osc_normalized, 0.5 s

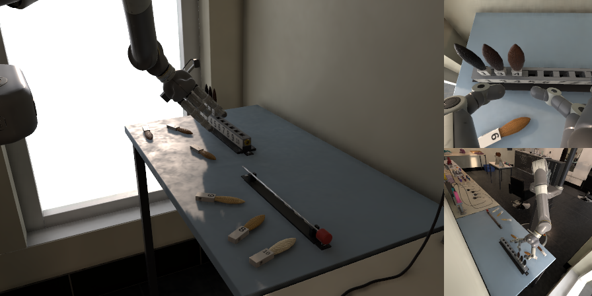R 697 393 69, 66 -2 -75, -8 -100 -5, 42, tips 0 -34 158, 30 125 156, 0 31 160, -30 125 157. Camera 130 -786 500, 43 81 -40, 88 -48 -2

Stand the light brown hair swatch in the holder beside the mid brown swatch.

[-0.109, 0.015, 0.039, 0.323, 0.271, -0.384, 0.45, 0.000, 0.000, 0.000, 0.000, -0.004, 0.007, 0.000, 0.000, 0.000, 0.000, 0.000, 0.000]
